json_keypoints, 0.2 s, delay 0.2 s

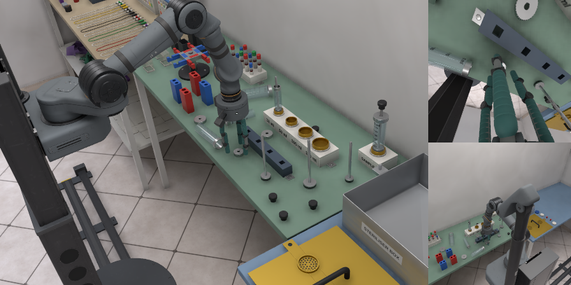R 531 -108 34, -1 -1 -100, 96 -27 -1, 56. Base. Camera -51 -1293 1069, 31 73 -60, 87 -48 -13
{"arm": {"points": [532.0, -107.7, 153.5, 494.4, -98.0, 33.7, 567.9, -118.7, 33.3]}, "base": [0.0, 0.0, 0.000]}

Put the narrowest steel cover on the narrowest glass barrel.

{"arm": {"points": [532.0, -107.7, 139.8, 494.6, -98.1, 19.9, 568.1, -118.8, 19.6]}}
